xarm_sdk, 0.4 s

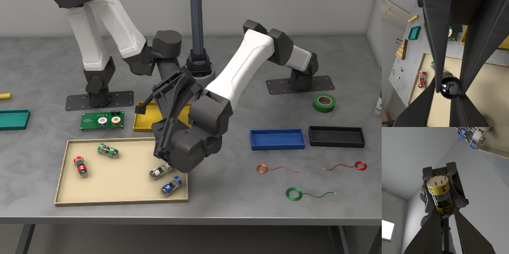R 295 -104 125, 99 14 -5, -13 59 -80, 21. L 301 -130 105, -51 -70 -50, -7 61 -79, 24. Camera 1167 -111 955, -71 5 -70, 9 100 -2
right.set_servo_cartesian([295.4, -104.3, 125.1, -93.9, 37.1, -84.4])
right.set_gripper_position(234)
left.set_servo_cartesian([301.2, -130.5, 105.5, -122.1, -21.1, 156.9])
left.set_gripper_position(270)

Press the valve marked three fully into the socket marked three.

right.set_servo_cartesian([295.4, -105.1, 125.8, -94.0, 36.3, -84.3])
right.set_gripper_position(121)
left.set_servo_cartesian([301.3, -131.6, 106.5, -122.0, -20.9, 157.0])
left.set_gripper_position(156)
